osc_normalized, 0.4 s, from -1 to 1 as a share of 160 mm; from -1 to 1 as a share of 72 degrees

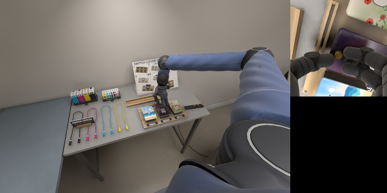R 631 -501 922, 0 1 -100, -100 -4 0, 13, tips 0 -19 159, 15 17 160, -15 17 160. Base. Head -32 43. Camera 126 -53 1638, 62 -38 -69, -53 -85 0

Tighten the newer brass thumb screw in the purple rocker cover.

[-0.033, -0.017, 0.000, -0.001, -0.003, 0.572, 0.84, 0.000, 0.000, 0.000, 0.000, 0.000, 0.000, 0.000, 0.000, 0.000, 0.000, 0.000, 0.000, 0.000, 0.000]
